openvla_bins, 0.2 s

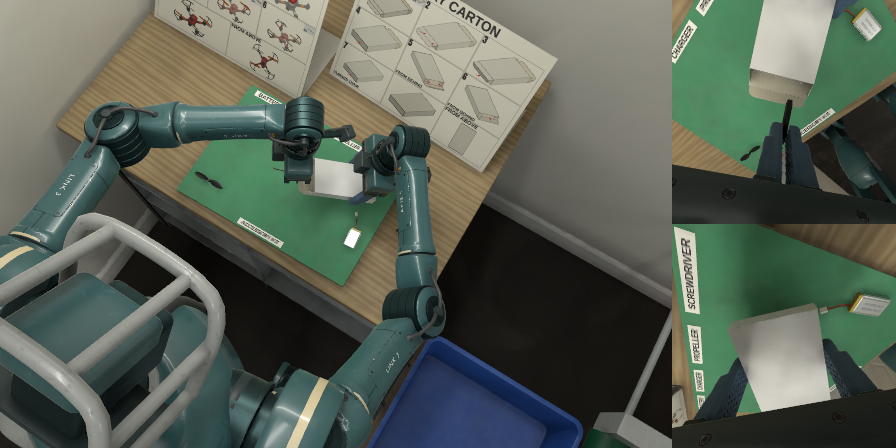R 40 -88 1251, -43 27 86, 0 96 -29, 73. L -82 -102 1155, -16 30 94, 3 95 -30, 6. Base. Camera 1242, 1 -30 -95

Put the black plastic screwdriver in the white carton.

128 128 128 128 128 128 164 132 131 127 128 125 131 0 128 128 128
